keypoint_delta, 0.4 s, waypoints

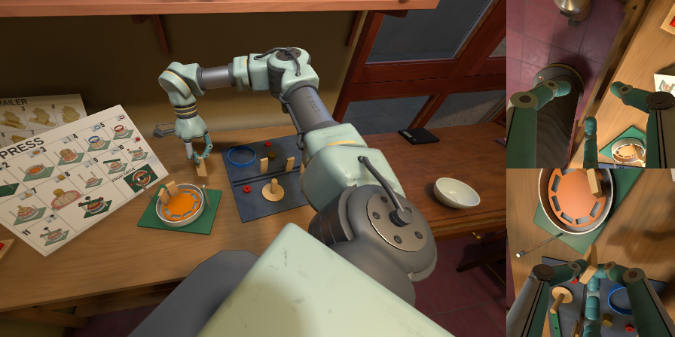R -179 431 455, 6 98 -19, 10 18 98, 5, tips 0 -13 145, 5 8 142, -6 8 143. L -530 368 -11, 0 100 0, -86 0 51, 60, tips 0 38 147, 33 -19 147, -33 -19 146. Base. Head -49 46. Camera 586, 0 72 69, 100 0 0

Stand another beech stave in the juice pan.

R435541477498492466503505513t500530479i472479472m528479472 L500500499503500498495500503t500500500i500500500m500500500 B500500500
